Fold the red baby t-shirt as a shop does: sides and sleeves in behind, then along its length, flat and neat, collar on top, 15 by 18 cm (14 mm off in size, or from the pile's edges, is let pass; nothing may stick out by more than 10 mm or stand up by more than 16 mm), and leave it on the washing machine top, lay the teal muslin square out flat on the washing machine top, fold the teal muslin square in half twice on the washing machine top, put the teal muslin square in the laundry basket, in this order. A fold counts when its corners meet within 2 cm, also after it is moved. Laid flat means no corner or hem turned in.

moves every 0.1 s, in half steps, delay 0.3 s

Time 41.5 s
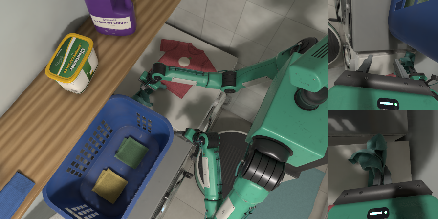C569 R462837409453588498420458544005e580800401 L520827335451582529429443541063e555805230

R480512518502500502500
R485508517502500502500
R491502511
hold
hold
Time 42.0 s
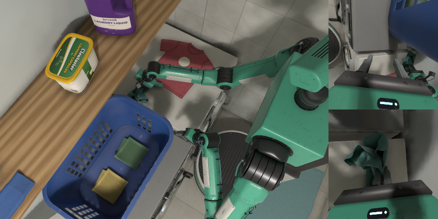C569 R455841414452588500421457544005e575795403 L520827335451582529429443541063e555805230

R504498500
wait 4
R493498507504502504500
R483500515505502506500
R472502518507502509500
R468502521509502511500
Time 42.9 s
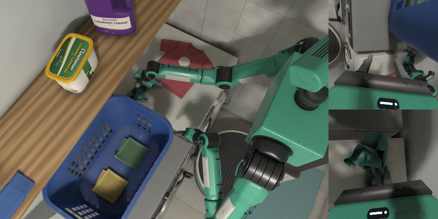C569 R455841415452587500421456544005e574794403 L520827335451582529429443541063e555805230

R468502523511502513500
R470500522511502511500
R472500520509502511500
R479498516507502509500
R489500509
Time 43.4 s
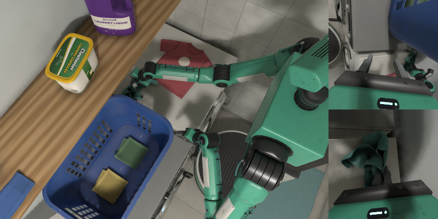C569 R445843420444582509427445541005e569789404 L520827335451582529429443541063e555805230

hold
hold
hold
hold
hold
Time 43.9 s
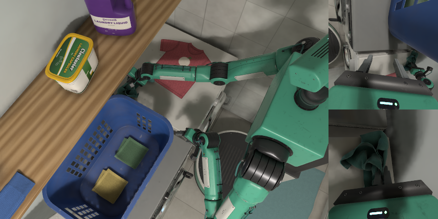C569 R442843422441580512429442540005e567786404 L520827335451582529429443541063e555805230

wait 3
R504496500500500500510
R504496500502500500529
R504494500
R506492500500500500521
R506490500
R508486501
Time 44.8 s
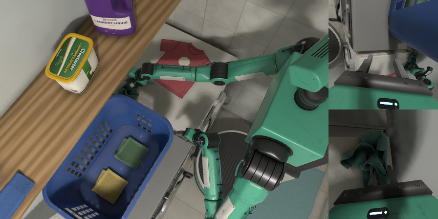C569 R442843422441580513429441539034e567787404 L520827335451582529429443541063e555805230

R514470499500500496500
R520452498499500494503
R525434494499500492500e509508509
R533428493499502490500e511508511
R539434495499502490500e511508507
